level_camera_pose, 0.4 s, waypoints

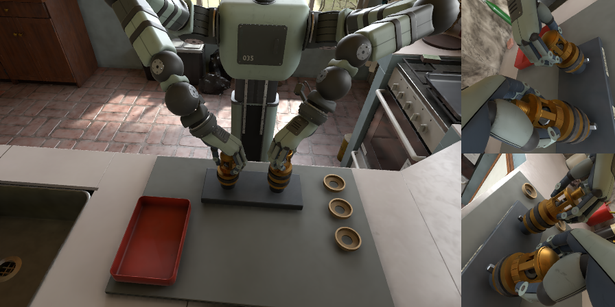R -2 499 492, 0 100 0, 96 0 -28, 34, tips 12 16 104, 18 64 105, 3 62 105, -10 58 103. L 131 472 485, 0 100 1, 82 0 57, 35, tips 12 -18 104, 18 -65 106, 3 -65 105, -10 -59 102. Base. Camera 610, 1 69 73, 100 -1 0
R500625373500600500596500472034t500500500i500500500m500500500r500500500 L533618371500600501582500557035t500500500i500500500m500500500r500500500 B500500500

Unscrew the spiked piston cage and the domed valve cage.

R500625373500600500583500556020t502515496i500491498m501496499r500501500 L532618371500600500509500600020t502487497i499510499m500506499
